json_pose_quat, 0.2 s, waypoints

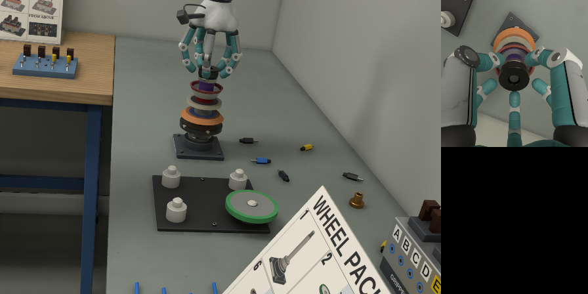R 677 64 1023, 0 0 -100, 65 76 0, 56, tips 0 -36 146, 34 -11 146, 21 29 146, -21 29 146, -34 -11 147. Base. Camera 45 -884 1384, 53 73 -43, 84 -53 14
{"arm": {"position": [0.677, 0.064, 1.023], "rotation": [0.001, -0.344, -0.939, 0.001], "gripper": 0.056, "thumb": [0.000, -0.036, 0.146], "index": [0.034, -0.011, 0.146], "middle": [0.021, 0.029, 0.146], "ring": [-0.021, 0.029, 0.146], "little": [-0.034, -0.011, 0.147]}, "base": [0.000, 0.000, 0.000]}

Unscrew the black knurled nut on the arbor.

{"arm": {"position": [0.677, 0.063, 1.023], "rotation": [0.001, -0.546, -0.838, 0.002], "thumb": [0.000, -0.035, 0.146], "middle": [0.022, 0.030, 0.146]}}
